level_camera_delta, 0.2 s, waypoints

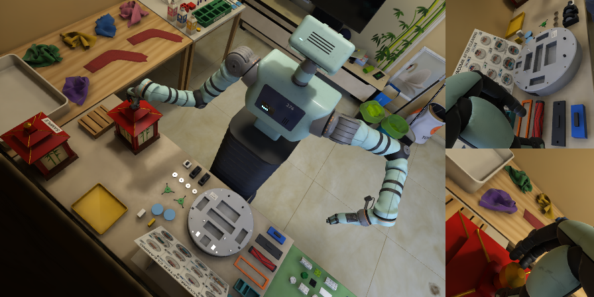R -195 1026 792, -1 100 1, -71 -1 71, 33, tips 12 16 104, 20 62 105, 5 61 105. L 699 985 281, -1 100 1, 100 1 4, 18, tips 13 -18 104, 13 -60 106, 5 -37 63. Base. Camera 1320, 19 85 50, 98 -22 0

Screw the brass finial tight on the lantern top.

R500500501499447500503t501498500i500500500m500502500 L501500501t500500500i500499500m500500500 B500500500
